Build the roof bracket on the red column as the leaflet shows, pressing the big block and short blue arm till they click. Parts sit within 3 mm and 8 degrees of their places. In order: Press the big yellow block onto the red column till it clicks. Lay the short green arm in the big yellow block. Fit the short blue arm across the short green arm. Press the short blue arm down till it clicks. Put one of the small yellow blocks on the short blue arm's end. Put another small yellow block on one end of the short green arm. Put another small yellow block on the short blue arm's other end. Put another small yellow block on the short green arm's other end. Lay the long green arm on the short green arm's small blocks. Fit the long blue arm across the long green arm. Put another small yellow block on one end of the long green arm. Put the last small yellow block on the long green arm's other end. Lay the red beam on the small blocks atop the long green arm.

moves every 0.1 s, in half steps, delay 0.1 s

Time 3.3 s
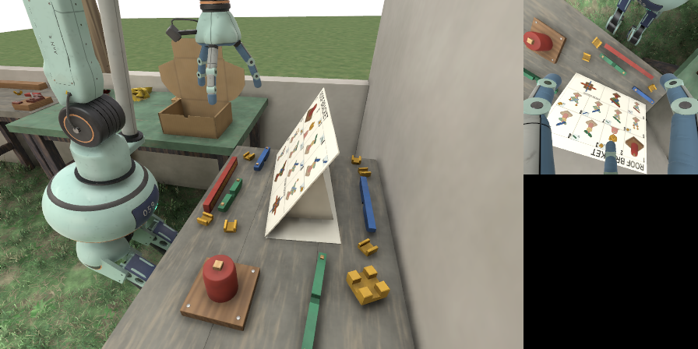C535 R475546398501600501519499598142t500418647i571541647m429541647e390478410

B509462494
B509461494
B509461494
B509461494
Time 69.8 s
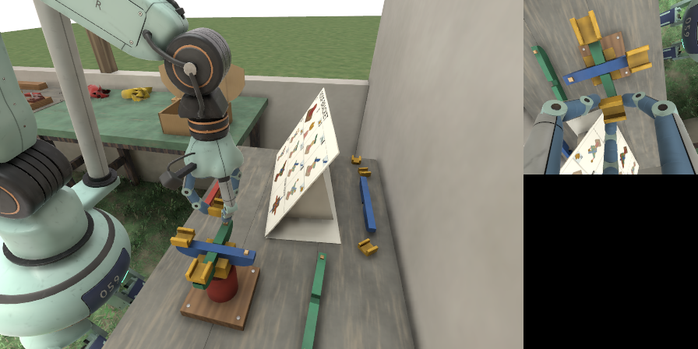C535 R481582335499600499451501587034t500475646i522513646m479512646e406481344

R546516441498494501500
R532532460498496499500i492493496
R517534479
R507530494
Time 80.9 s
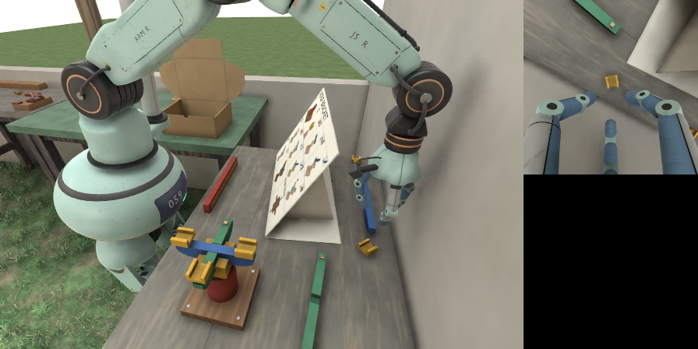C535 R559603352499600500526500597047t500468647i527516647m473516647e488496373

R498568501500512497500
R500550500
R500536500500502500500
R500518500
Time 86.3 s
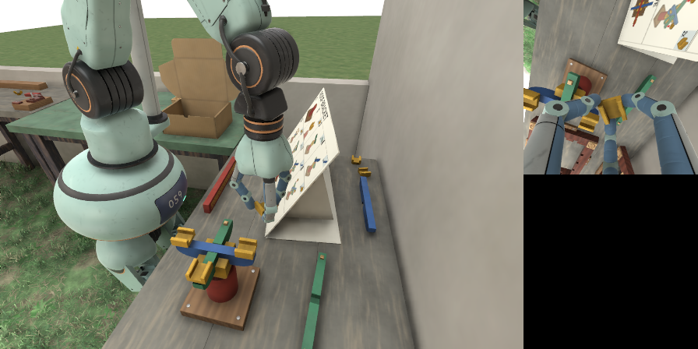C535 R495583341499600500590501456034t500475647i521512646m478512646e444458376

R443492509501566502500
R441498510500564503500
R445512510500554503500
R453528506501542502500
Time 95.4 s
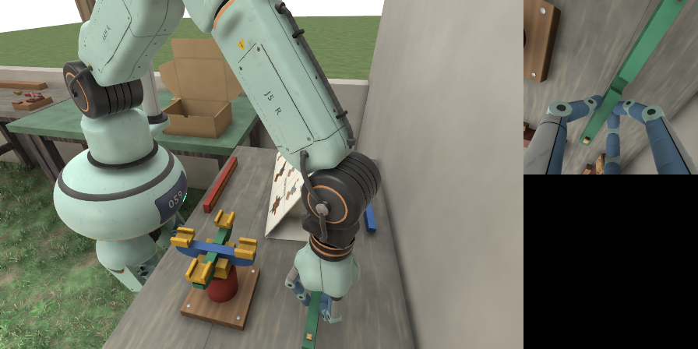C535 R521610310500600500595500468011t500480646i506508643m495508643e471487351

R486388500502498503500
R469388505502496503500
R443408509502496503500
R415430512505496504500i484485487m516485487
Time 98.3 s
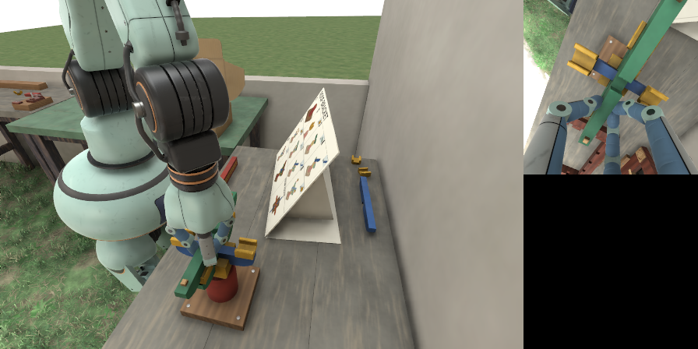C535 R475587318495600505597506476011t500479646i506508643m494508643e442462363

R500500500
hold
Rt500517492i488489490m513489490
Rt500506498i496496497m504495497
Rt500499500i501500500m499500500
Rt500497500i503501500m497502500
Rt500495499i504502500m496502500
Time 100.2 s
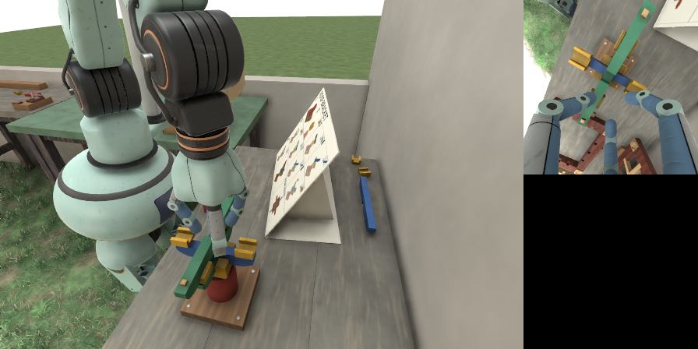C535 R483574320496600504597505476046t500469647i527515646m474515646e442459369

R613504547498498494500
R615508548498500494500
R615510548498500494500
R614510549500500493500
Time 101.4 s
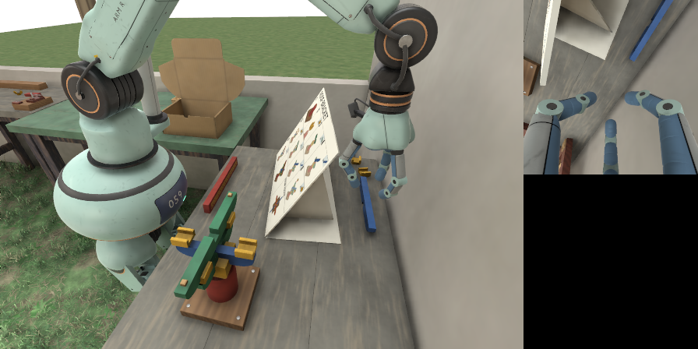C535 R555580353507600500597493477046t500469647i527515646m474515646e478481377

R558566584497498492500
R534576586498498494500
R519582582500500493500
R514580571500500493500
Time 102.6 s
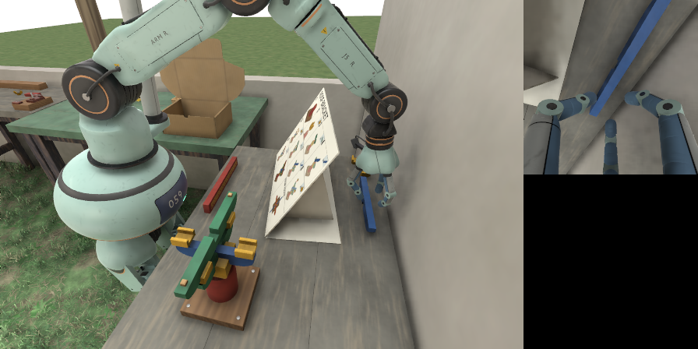C535 R569613381513599497597487478046t500469647i527515646m474515646e492498388

R500500500
R502504499
R502522496
R502542496
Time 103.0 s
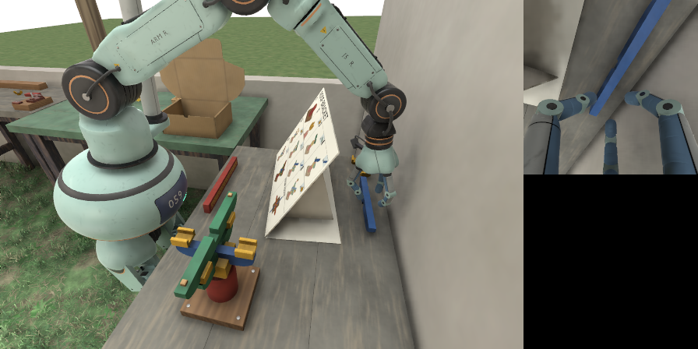C535 R569613381514599497597486478046t500469647i527515646m474515646e493499388

R505552497
R506550498t500503500i497499500m502499500
R504540499t500505498i494497498m506496498
R504526499t500503500i498499500m502499500
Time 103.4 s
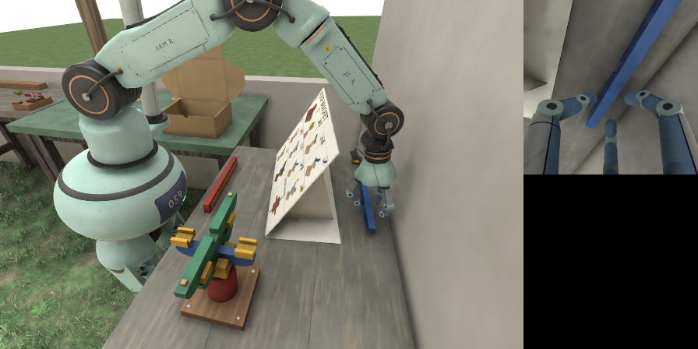C535 R570624381513599497597486478044t500470646i526515646m474515646e496506387

R502512499t500507498i493496498m508495498
Rt500498501i502501501m498501501
Rt500506498i491495497m509495497
Rt500502502i499499502m501499502
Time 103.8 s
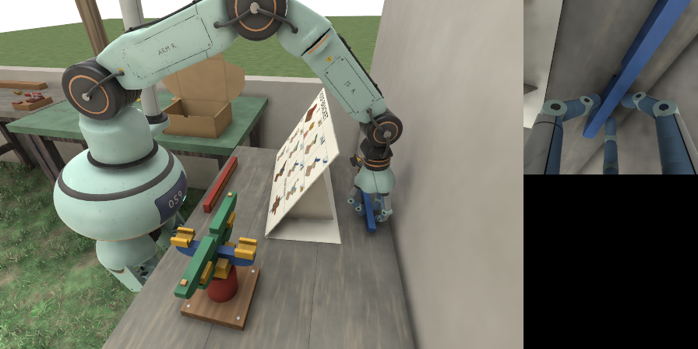C535 R570626380513599497597486478035t500474646i522513645m479512645e497507387

R501500502500498500500t500503501
Rt500499501i500500502m501500502
Rt500497500i497498500m504498500
Ri496498500m505497500
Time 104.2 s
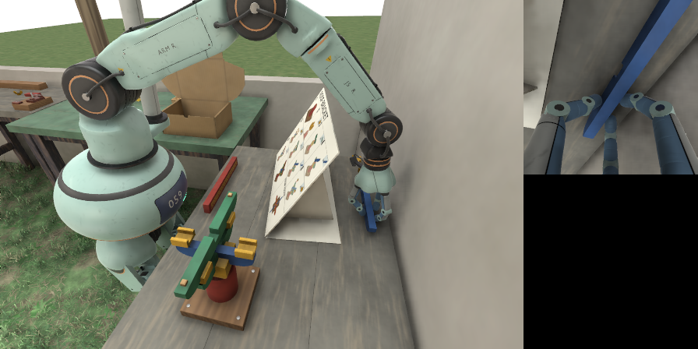C535 R571626381514599497597486479029t500477646i520511647m481511647e497508387

Ri496498500m504497500
Ri496498500m504497500
Ri496498500m505497500
Ri496498500m505497500
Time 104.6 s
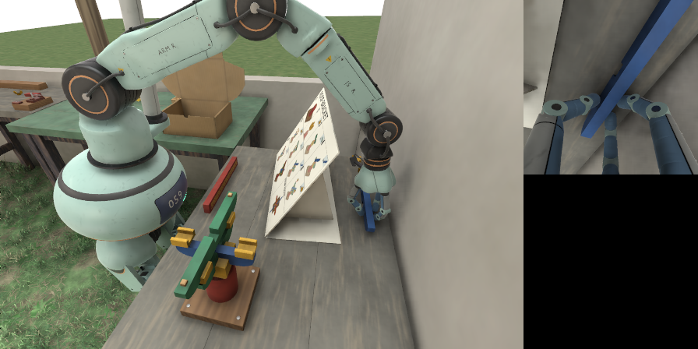C535 R571626381514599497597486479023t500474647i515509646m486508647e497508387

Ri496498500m505497500
Ri496497500m505497500
Ri496497500m501500499
Ri495497500
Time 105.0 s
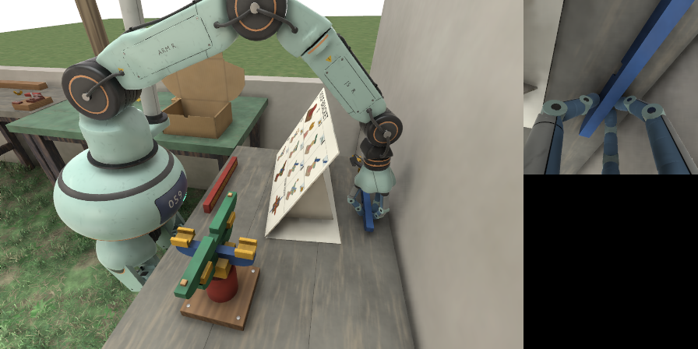C535 R571626381514599497597486479017t500473647i511506647m491505648e497508387

Ri495497500
Ri495497499m499500500
Rt500504499i495496497m504497498
Rt500513495i486491489m514491491
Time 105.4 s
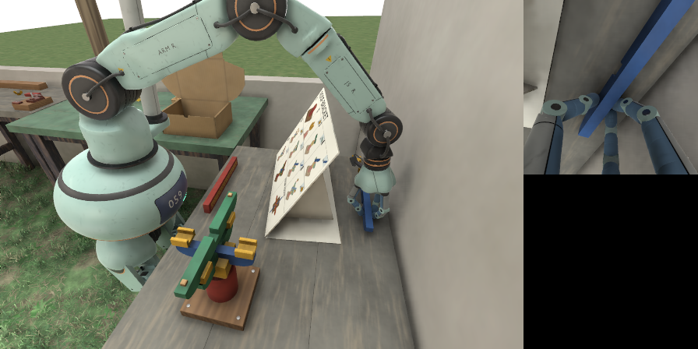C535 R571626381514599497597486479015t500473647i507505648m491506646e497508387

Rt500520491i478486481m523487483
R500498500t500522490i477485480m523486482
R497480500
R496464501
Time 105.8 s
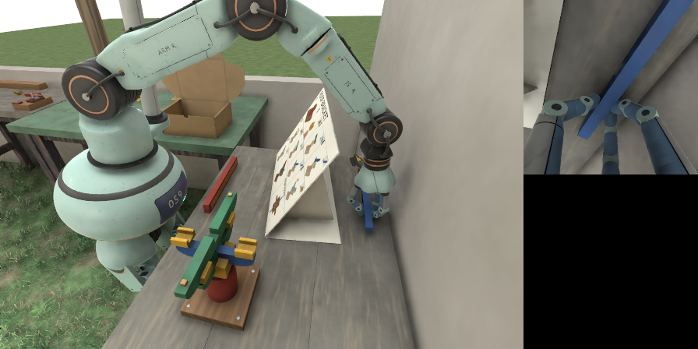C535 R571626381513599497597486479009t500475646i505503645m494503644e496506387

R494458502m522488483
R494462502
R496478501
hold
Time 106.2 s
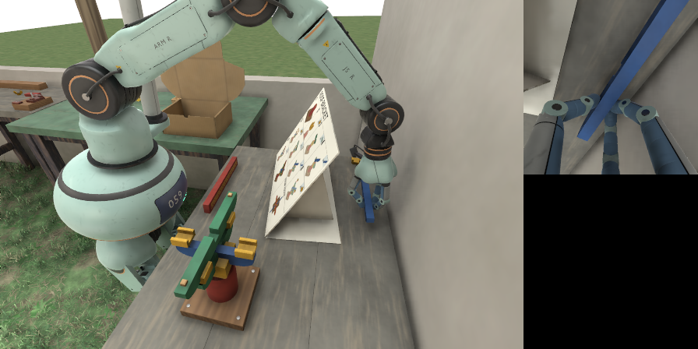C535 R569617381514599497597486479009t500475646i505503645m494503644e494501388

R502500499
hold
hold
hold
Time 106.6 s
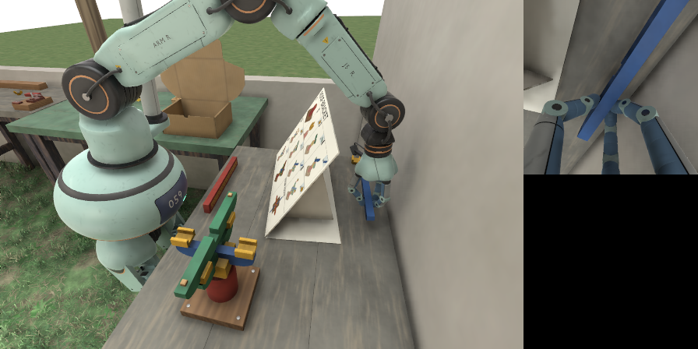C535 R569617381514599497597486479009t500475646i505503645m494503644e494501388

R500476510500498500500
R502448520500494500500
R504418534500488500500
R507402544498482501500
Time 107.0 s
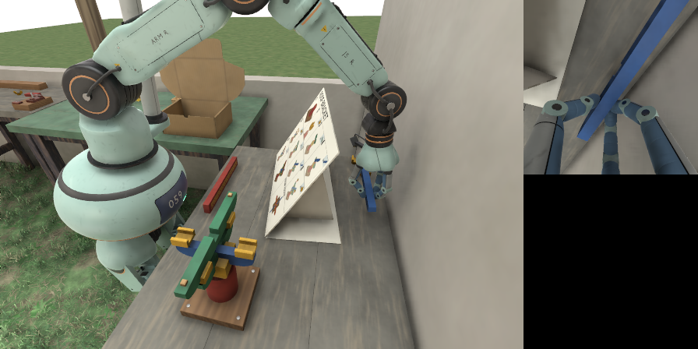C535 R570607385514599497598486484009t500475646i505503645m494503644e491495390

R509388550497472502500
R509386550498466504500
R510386552498464504500
R509384550498464504500
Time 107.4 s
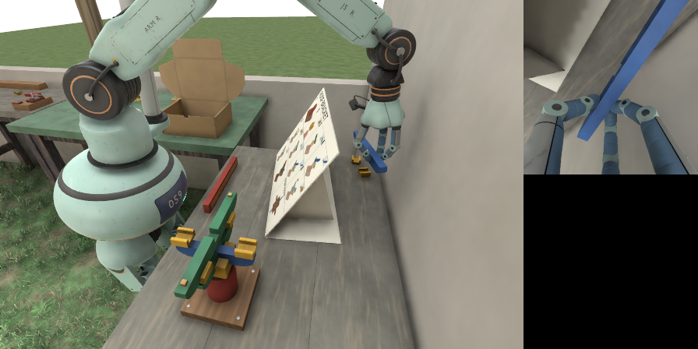C535 R572583396513599498599487507009t500475646i505503645m494503644e484486395

R504384547498462504500
R492388533498464504500
R460406496498464504500
R431432456499462506500
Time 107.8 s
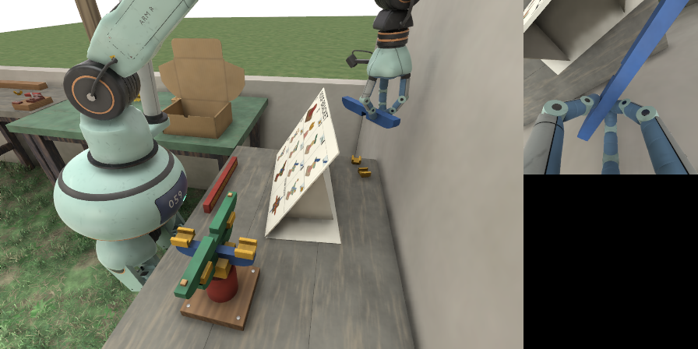C535 R568560402511599500593490534009t500475646i505503645m494503644e477478397

R414458428499462506500
R409478417499464506500
R408486413499464506500
R408486413497462507500
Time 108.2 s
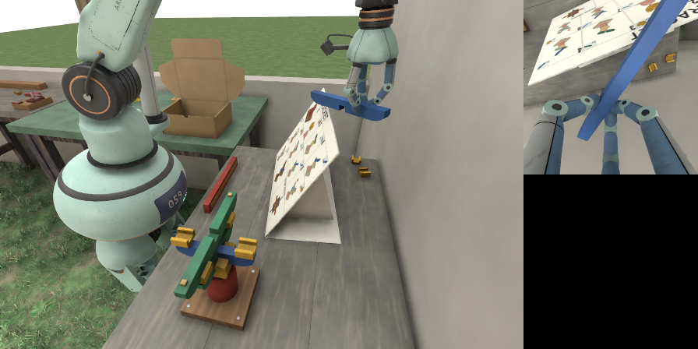C535 R549553385508600501580493559009t500475646i505503645m494503644e462465390

R408486413497462507500
R409486410499462508500
R409484410499464508500
R408486413499464508500
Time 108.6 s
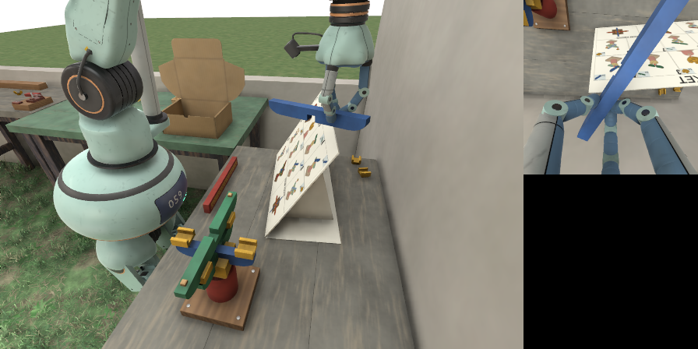C535 R530550366504600502561496579009t500475646i505503645m494503644e448458386

R408486413499464508500
R407486411499464508500
R408486413500464507500
R408486413500468507500
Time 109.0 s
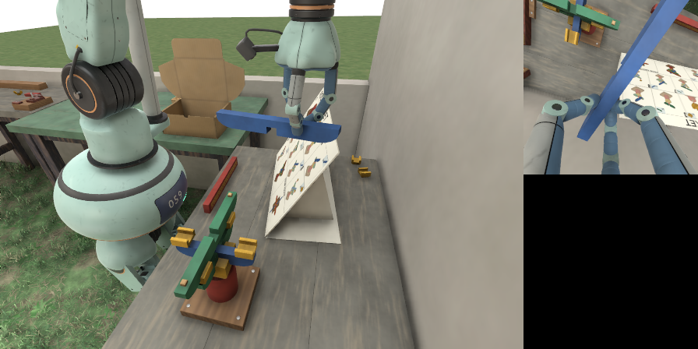C535 R510546348499600502537498593009t500475646i505503645m494503644e438454383

R407490411497474507500
R412502415496480505500
R424538429498488504500
R444576446500496503500
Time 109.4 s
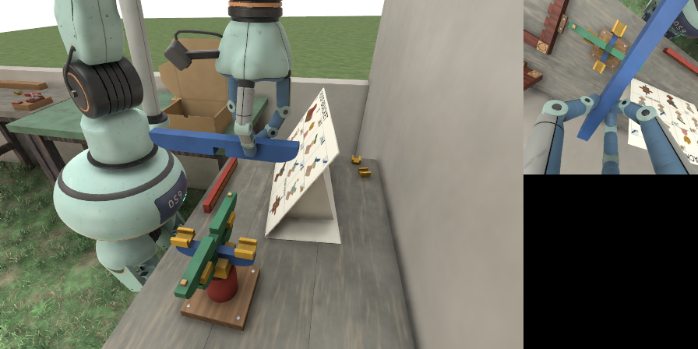C535 R491548331496600501522500598009t500475646i505503645m494503644e433453381

R471602469
R490606490498500501500
R499594498
R500578500
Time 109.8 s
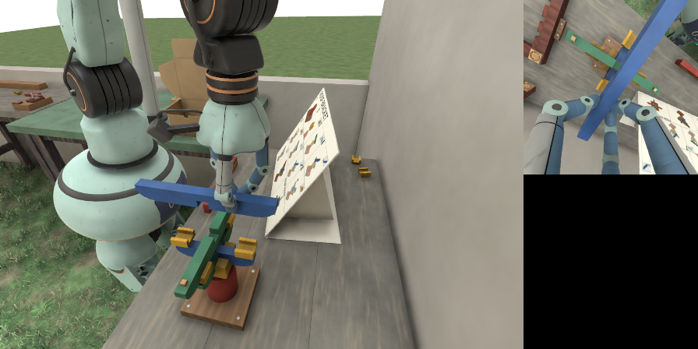C535 R488569327495600501522500598009t500475646i505503645m494503644e439457374

R500558500
R498538501
R501520502
R501506502
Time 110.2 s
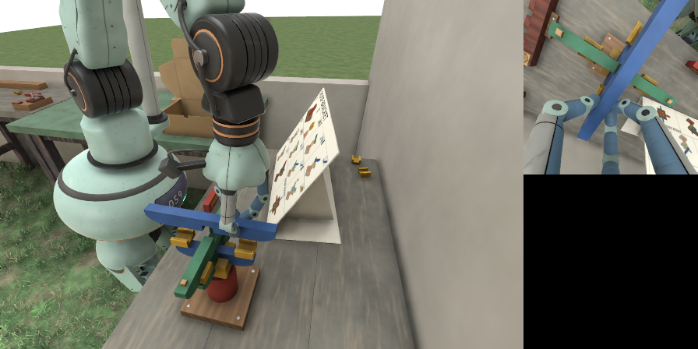C535 R488579326495600501522500598009t500475646i505503645m494503644e443459371

hold
hold
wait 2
R498502501500498500500
R498506501
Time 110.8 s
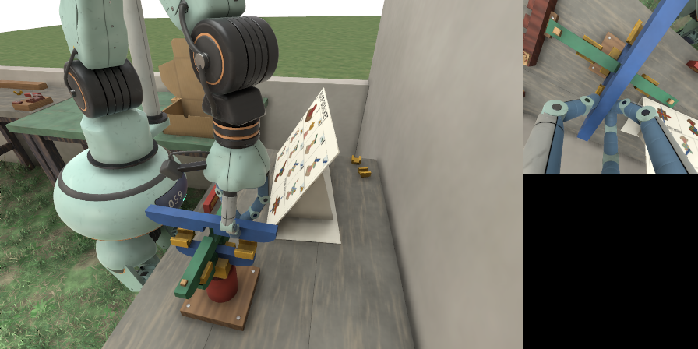C535 R488579327495600500521501598009t500475646i505503645m494503644e443459371

R498508501
R500508500
R500510500
R500510500
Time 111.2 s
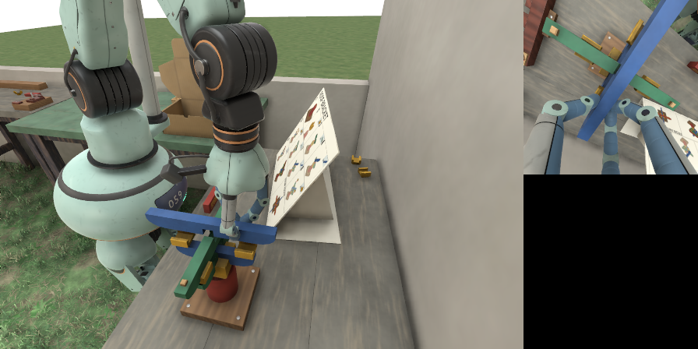C535 R487581327495600500521501598009t500475646i505503645m494503644e444459370

R500510500
R500510500
R500510500
R501510502
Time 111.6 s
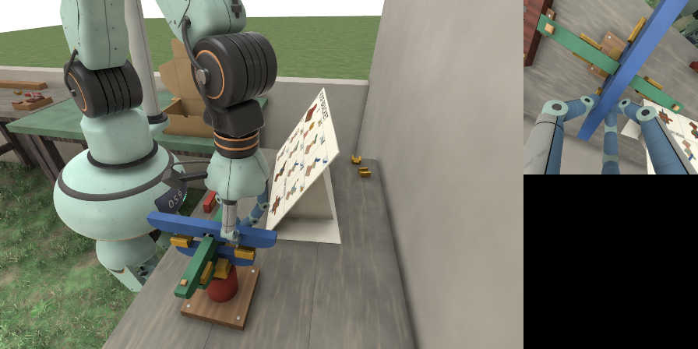C535 R487583327495600500521501598009t500475646i505503645m494503644e445460369

R501508502
R500508500
R499510498
R500510500
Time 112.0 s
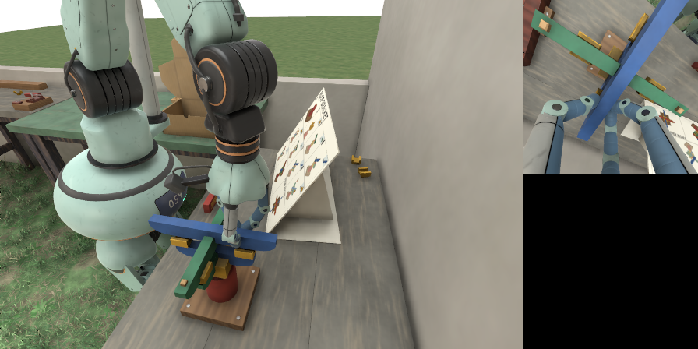C535 R487585327495600500521501598009t500475646i505503645m494503644e446461368

R500510500
R500510500
R500508500
R500504500
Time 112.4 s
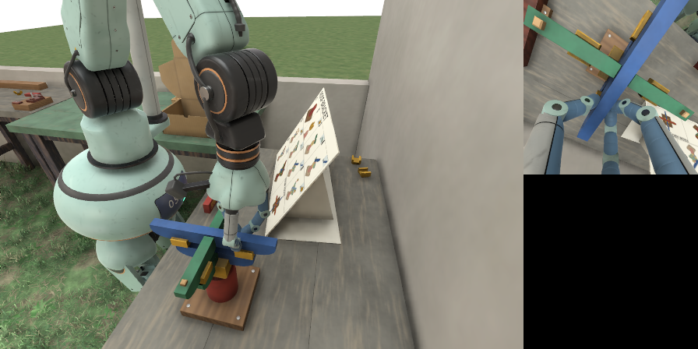C535 R488587327495600500521501598009t500475646i505503645m494503644e447462367

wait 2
R500500500t500516493i482489487m517490488
Rt500506498i494496496m506497496
Rt500499500i501500500m499500500
Rt500497500i503501500m497501500
Rt500495500i504502500m496502500
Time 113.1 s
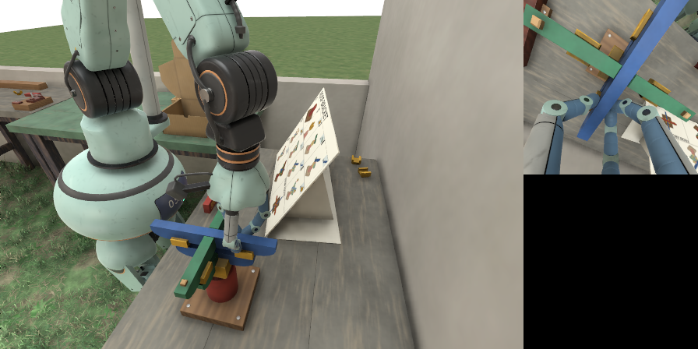C535 R488587327495600500521501598014t500473647i506505646m493504645e447462367

Rt500491500i516509500m486508501
Rt500493500i519510501m485509502
Rt500499500i514507501
R500496500t500505500i506503501
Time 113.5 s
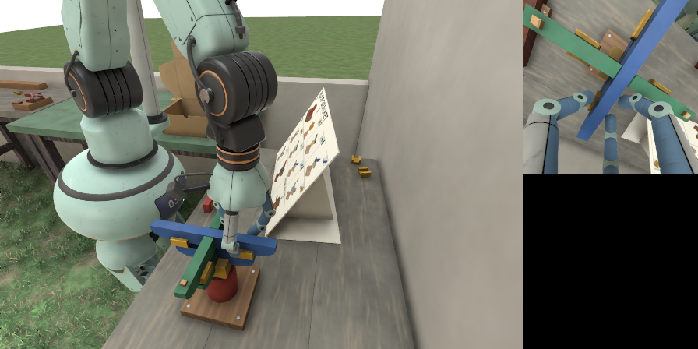C535 R488587327495600500521501598041t500465647i523513646m479512646e447462367

R500480500t500507500
R500464500
R501454502t500503500
R503452500
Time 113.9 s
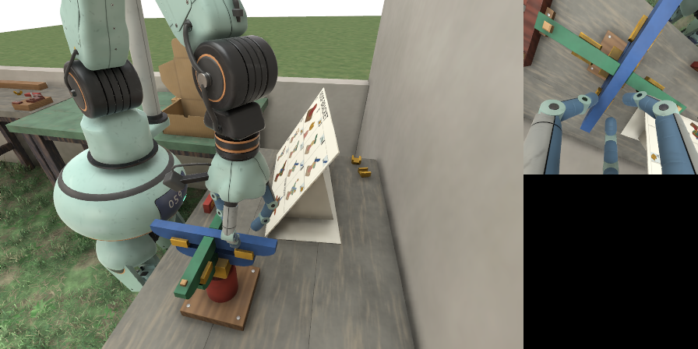C535 R488581327495600500521501598039t500472647i524514647m477514647e444459370

R502462499
R499472498
R500486500
hold
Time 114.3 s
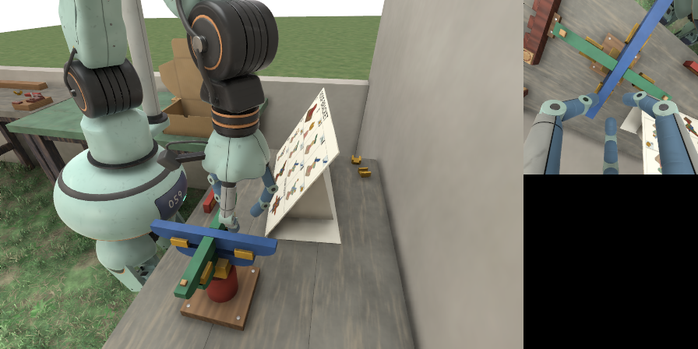C535 R488574327495600500521501598039t500473647i524514647m477514647e441458373

hold
hold
B500502500
B500508500
B500516500
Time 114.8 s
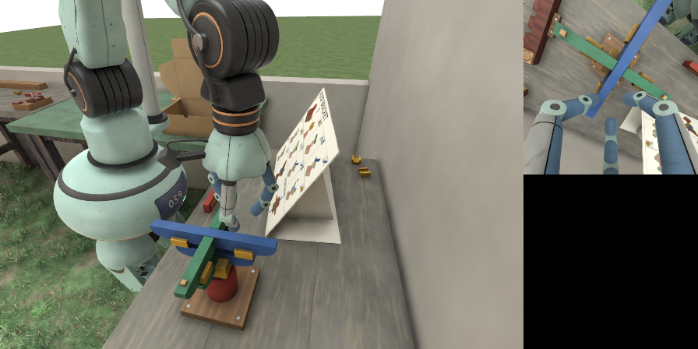C535 R488575327495600501521500598039t500473647i524514647m477514647e442458374

B500523500
B500528500
B500531501
B500532501
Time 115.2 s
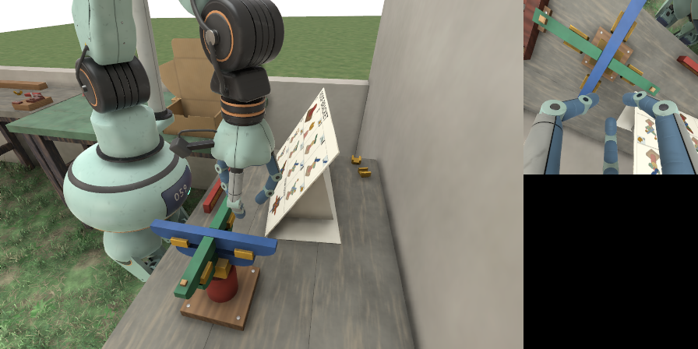C535 R490575337495600501521500598039t500473647i524514647m477514647e444458385

B500530500
B500525500
B500519500
B501511500
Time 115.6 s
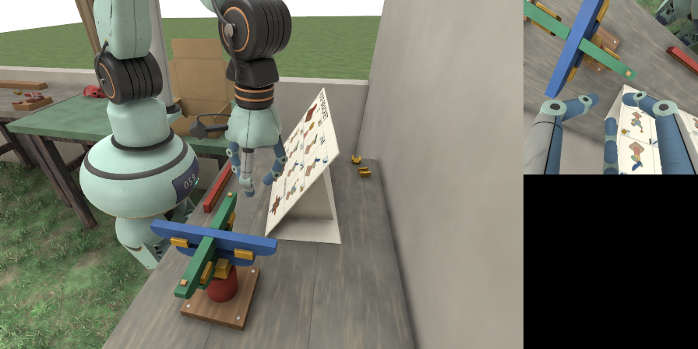C535 R494574350495600500521501598039t500473647i524514647m477514647e447458396

hold
hold
hold
hold
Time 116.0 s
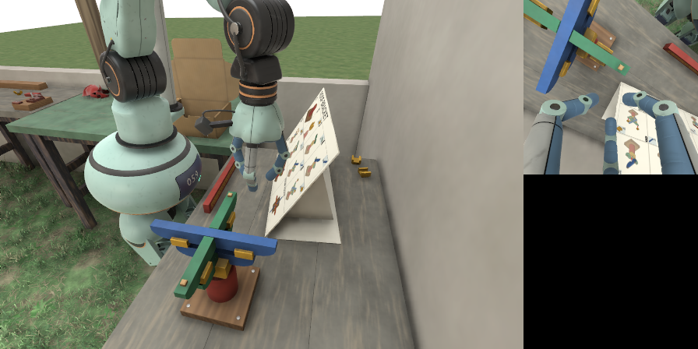C535 R494575351495600500521501598039t500473647i524514647m477514647e448458396

hold
hold
hold
R500474500500502500500t500498500i502501500m498501500
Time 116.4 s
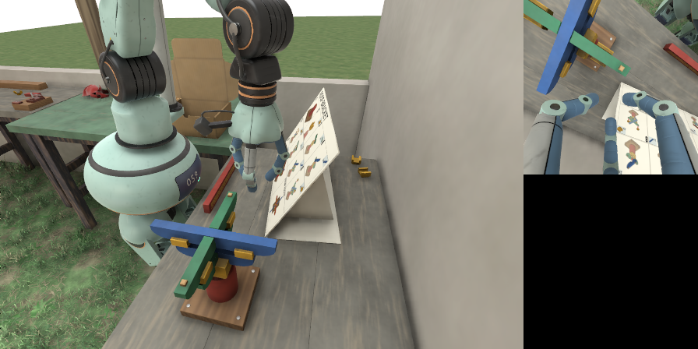C535 R494575351495600500521501598039t500473647i524514647m477514647e448458396

R505448507500504500500t500496500i504502500m496502500
R524432530500510500500
R547436555500514500500
R568454575500518500500
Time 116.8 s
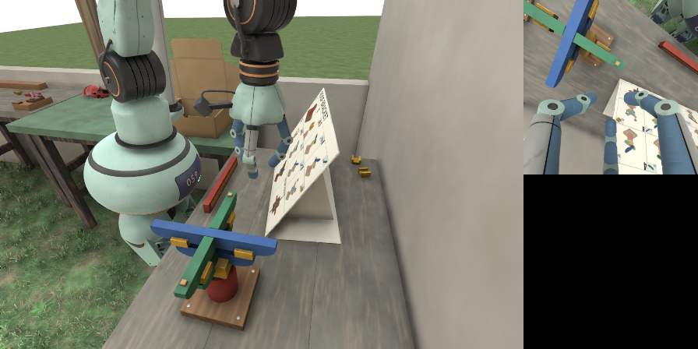C535 R498563355496600500526501597046t500469647i527515647m473515647e444455403

R578478589500524500500
R583492596500526500500
R582498594499526498500
R583502596499528498500
